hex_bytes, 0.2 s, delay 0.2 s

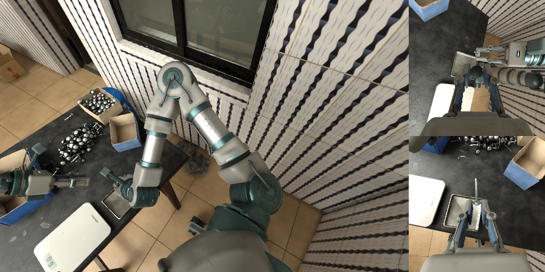R -305 667 217, -64 67 37, 45 -6 89, 16. L -387 578 196, 61 74 30, 78 -48 -41, 26. Base. Camera 790, 0 85 53, 100 0 0

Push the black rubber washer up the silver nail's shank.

8377A780D8098B17DDDB1800800800800800800C73800800800
